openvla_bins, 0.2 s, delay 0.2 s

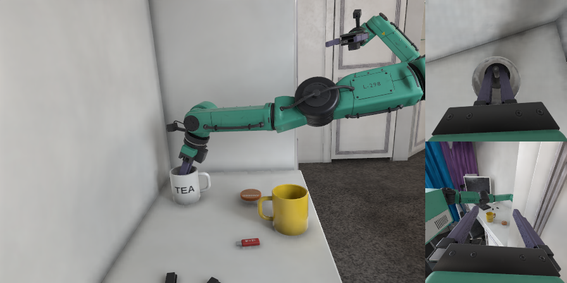R 432 -334 1006, -65 34 -68, -73 -4 68, 80. L -95 125 896, -32 86 41, 34 -30 89, 13. Camera 420, -9 -95 -29

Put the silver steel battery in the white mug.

128 128 128 128 128 128 255 127 129 128 128 128 127 89
